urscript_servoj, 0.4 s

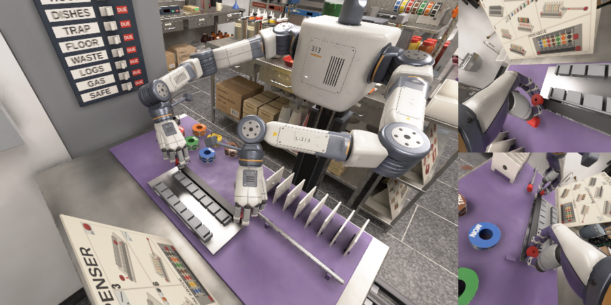R joints 72 34 -70 64 102 -70 -57, 650 -172 61, 0 -1 -100, 20 98 -1, 21, tips 16 29 125, 24 64 125, 7 66 126, -10 40 64, -21 39 57. L joints 76 19 -83 80 40 -98 101, 651 109 62, 0 0 -100, -72 -69 0, 21, tips 15 -28 124, 24 -63 125, 6 -64 125, -10 -41 63, -21 -40 57. Torso joints 716. Base. Camera 930 323 568, -55 -53 -65, -71 70 4
servoj([1.2530, 0.5963, -1.2139, 1.1092, 1.7810, -1.2260, -0.9899]) # right
rq_move(200) # right
set_thumb([0.016, 0.029, 0.125]) # right
set_index([0.024, 0.064, 0.125]) # right
set_middle([0.007, 0.066, 0.126]) # right
set_ring([-0.010, 0.040, 0.064]) # right
set_little([-0.021, 0.039, 0.057]) # right
servoj([1.3294, 0.3288, -1.4482, 1.3938, 0.7045, -1.7148, 1.7653]) # left
rq_move(199) # left
set_thumb([0.015, -0.028, 0.124]) # left
set_index([0.024, -0.063, 0.125]) # left
set_middle([0.006, -0.064, 0.125]) # left
set_ring([-0.010, -0.041, 0.063]) # left
set_little([-0.021, -0.040, 0.057]) # left
set_torso([0.716])
set_base([0.000, 0.000, 0.0000])

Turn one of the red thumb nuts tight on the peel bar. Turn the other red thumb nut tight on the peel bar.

servoj([1.2625, 0.7478, -1.3460, 1.4924, 1.2803, -0.9214, 0.0986]) # right
rq_move(240) # right
set_thumb([0.016, 0.051, 0.118]) # right
set_index([0.022, 0.054, 0.122]) # right
set_middle([0.006, 0.053, 0.121]) # right
set_ring([-0.010, 0.040, 0.059]) # right
set_little([-0.021, 0.039, 0.054]) # right
servoj([1.3349, 0.5404, -1.4730, 1.5700, 0.7898, -1.2510, 1.1587]) # left
rq_move(239) # left
set_thumb([0.016, -0.049, 0.117]) # left
set_index([0.023, -0.054, 0.122]) # left
set_middle([0.005, -0.054, 0.122]) # left
set_ring([-0.010, -0.041, 0.059]) # left
set_little([-0.021, -0.041, 0.053]) # left
set_base([0.000, 0.000, -0.0001])
